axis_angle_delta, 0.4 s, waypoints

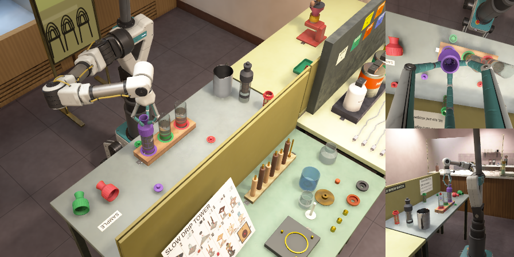R 439 -289 231, -7 1 -100, 28 96 -1, 22, tips 0 -23 199, 21 11 199, -5 4 194. Base. Camera 1445 -1083 1546, -46 50 -73, 74 67 -1

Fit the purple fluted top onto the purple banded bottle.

position: -0.1 0.0 -1.1; rotation: 0.00 -1.00 0.00 1.6; gripper: 0.8; thumb: 0.0 1.2 -0.3; index: -1.2 -1.6 -0.6; middle: 0.1 -0.1 -0.1
base: 0.0 0.0 0.0
